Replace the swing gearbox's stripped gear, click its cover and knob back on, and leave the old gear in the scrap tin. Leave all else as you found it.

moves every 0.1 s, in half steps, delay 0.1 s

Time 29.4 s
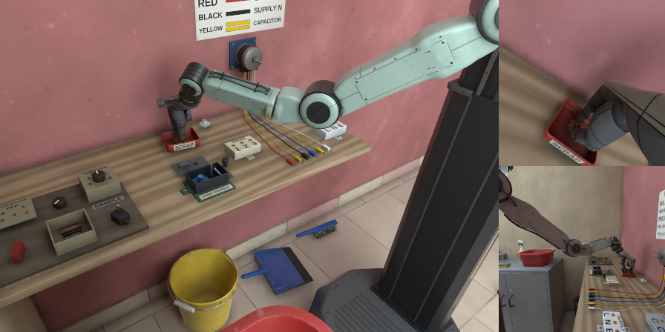C535 R449650512500600500455500589003t520541648i522572650m508554576r487552568e548596460

hold
R500498498t500497500i499503500
R500484498t500496500i499504500
R500464500t500497500m500500501r500499501
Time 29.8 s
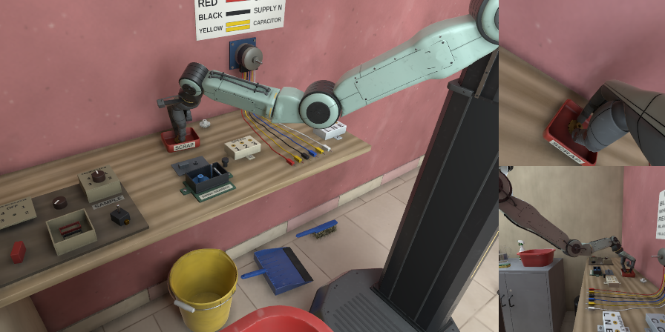C535 R449649512500600500455500589006t520539648i521573650m508554576r487552568e548596460

R505446508m500499506r500498505
R512436521t500499500i500501500m500499505r500499506
R527454547m500499509r500499506
R542480572r500499506
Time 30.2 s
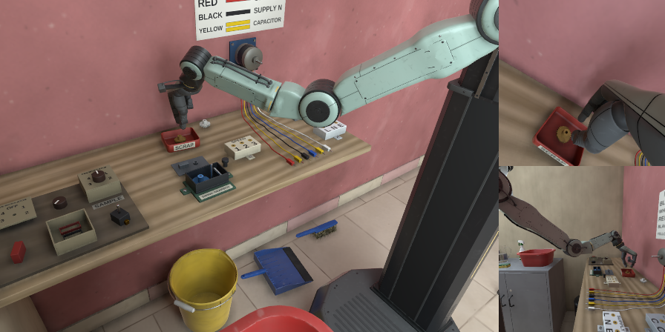C535 R450638515500600500455499589009t520536648i521577650m508552581r487550573e548595461

R549498581m500501505r500498505
R549500583m500500503r500499504
R547504579m500500503
R542508572
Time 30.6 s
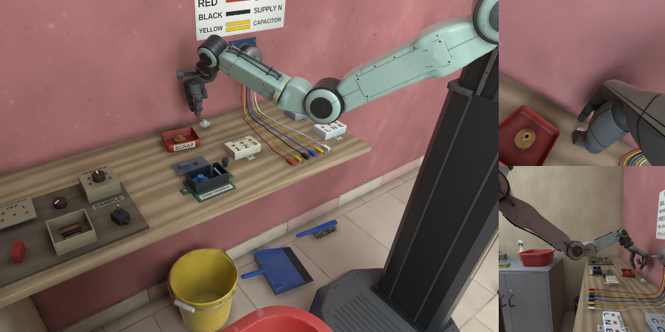C535 R461637533500600500455500589010t519536648i521577650m508552587r487548579e553597469

R527518547
R512526521
R504520504m500500501
hold
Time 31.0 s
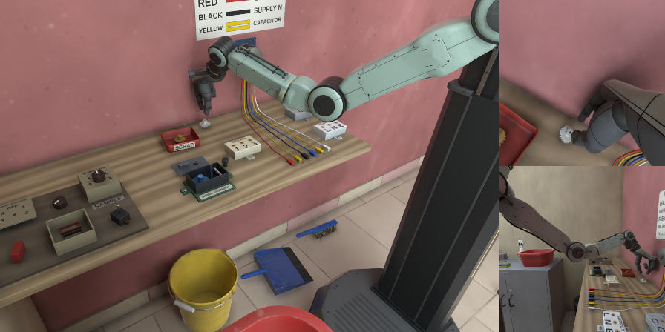C535 R466641542500600500455500589010t519536648i521577650m508552589r487549579e557598474

R500500498
hold
hold
hold
R500512498
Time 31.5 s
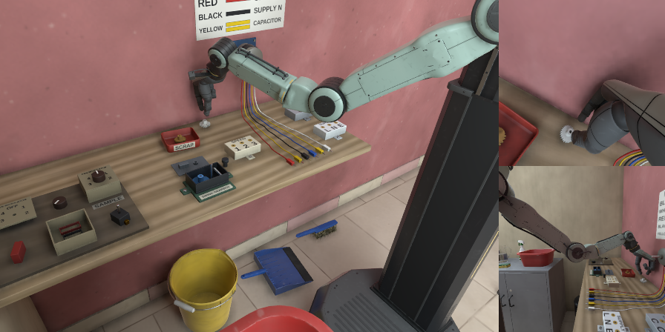C535 R466641542500600500455500589009t519536648i521577650m508552590r487549579e557599474

R502526498
R502532498
R502528500
R502524500
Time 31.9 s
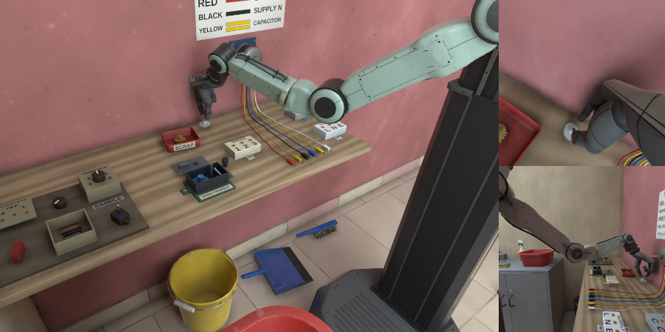C535 R466646542500600500455500589010t519536648i521577650m508552590r487549579e558600474

R500522500i500498500
R500514500t500504501i501494500
R500506500
Rt500504500i501494500
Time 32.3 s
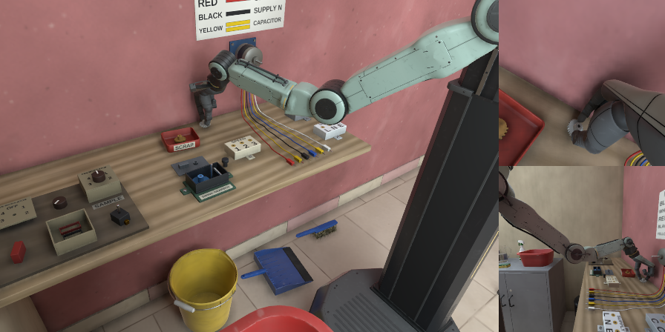C535 R466650542500600500455500589008t520536648i521575650m508552590r487549579e558600473

Rt500506500i500494500
Rt500504499i500497499
Rt501508498i501492497m500500498r500500498
Rt501512496i502488495m500499496r500500496
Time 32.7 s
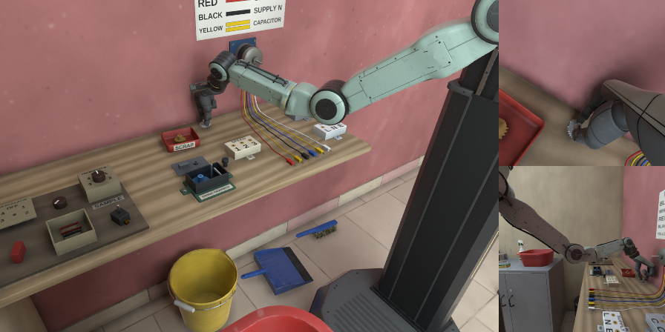C535 R467651542500600500455500589003t519540649i521571651m508552590r487549579e558600473

R500496500t501513496i502486495
R500482500m500500496r500500497
R500466500m500500496r500500497
R500460500m500500496r500500497
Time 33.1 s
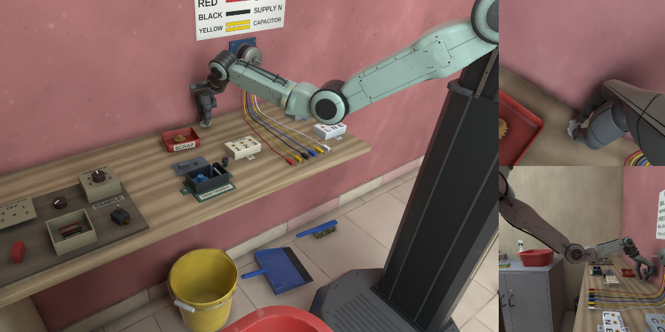C535 R467649542500600500455500589002t520540649i521572651m508551586r487549575e558600473

R500462498m500500496r500501497
R500476498m500500496r500501497
hold
Rm500500497r500501497
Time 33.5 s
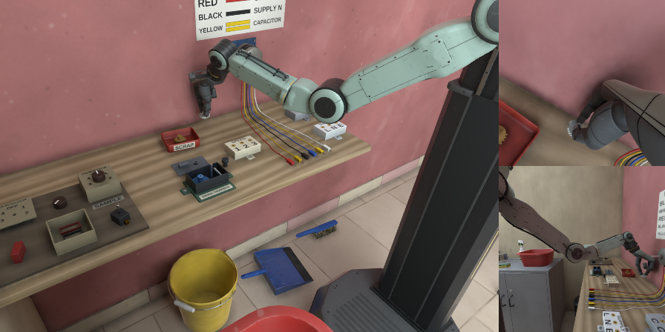C535 R466642542500600500455500589002t520540649i521572651m508552580r487550571e557599474

hold
Rm500501498r500501498
hold
R500490500
R500472498m500501499r500501499
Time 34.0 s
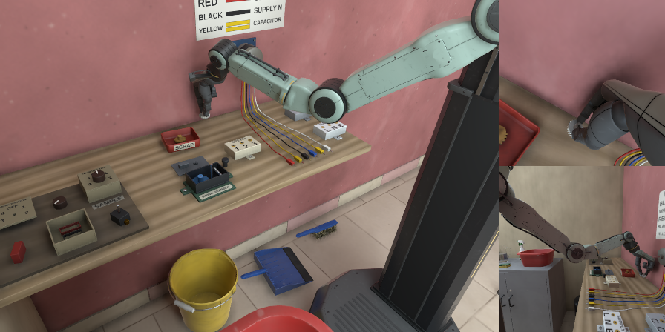C535 R466642542500600500455500589003t520540649i521572651m508553577r487551568e557599474

R502458482
R509456451
R513466422
R513484404
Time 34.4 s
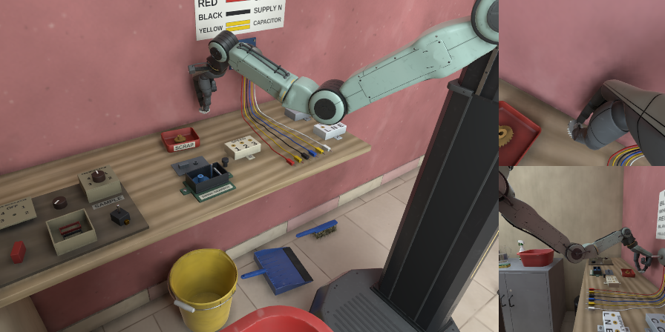C535 R467634537500600500455500589003t520540649i521572651m508554576r487552567e558601471

R515498396500500500500
R516502394
R517502396500500500500
R517500396
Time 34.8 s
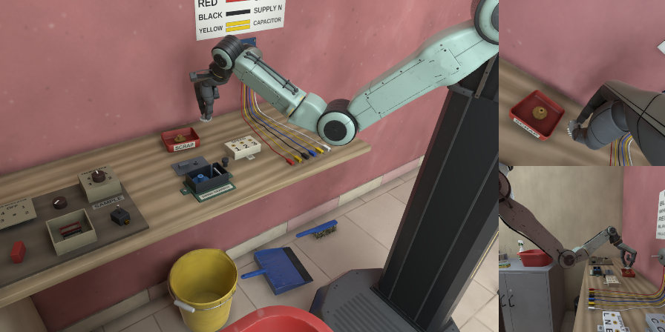C535 R470632515499600501455499589003t520540649i521572651m508554576r487552567e562609460

R516500394500500498500
R516502394
R516502394500500498500
R514500394
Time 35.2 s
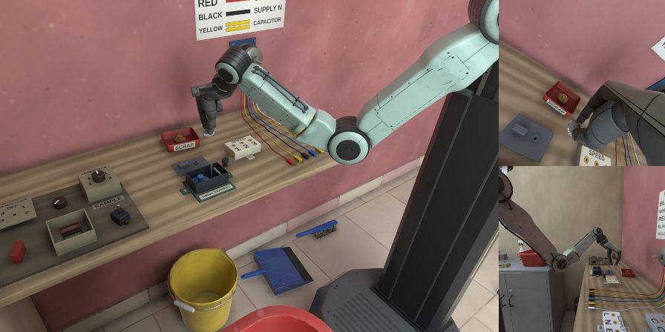C535 R474632492498600502455498589003t520540649i521572651m508554576r487552567e567616448

R515502396500500500500
R515502400
R513504418
R508506443500500498500
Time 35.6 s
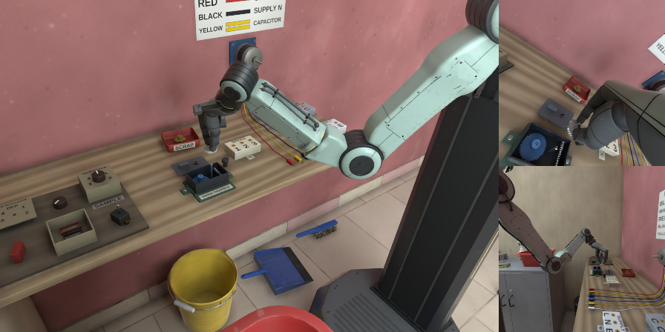C535 R478632469498600502455497589003t520540649i521572651m508554576r487552567e571619438

R504508467
hold
hold
hold
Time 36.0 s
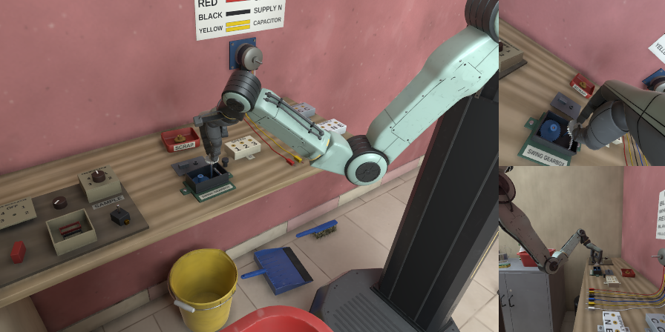C535 R479633461499600503455497589003t520540649i521572651m508554576r487552567e572620434

R500500500
hold
R500502500
hold
hold
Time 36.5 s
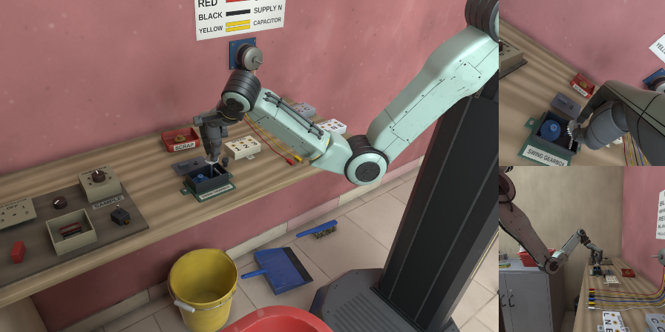C535 R479634461499600502455497589003t520540649i521572651m508554576r487552567e572620435

hold
R498504500502500500500
R498508500
R500510498
R500510500
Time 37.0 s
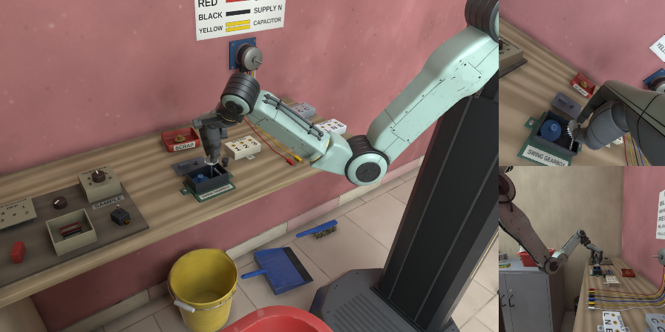C535 R479635461499600503455497589003t520540649i521572651m508554576r487552567e572620434

R500506500
hold
hold
hold
